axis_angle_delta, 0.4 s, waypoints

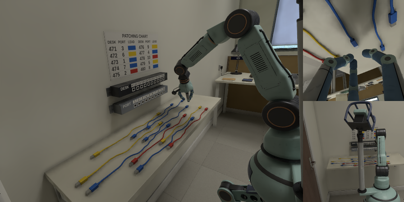R 440 -198 67, 1 -43 -90, 51 -78 37, 16, tips 0 -8 147, 26 15 147, -8 4 147. Base. Camera 43 728 413, 57 -75 -33, -80 -59 -6

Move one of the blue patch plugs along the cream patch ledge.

position: 0.1 0.1 -4.9; rotation: 0.83 0.39 -0.40 1.4; gripper: 1.5; thumb: 0.0 0.0 0.0; index: 0.0 0.0 0.0; middle: 0.1 -0.1 0.0
base: 0.0 0.0 0.0
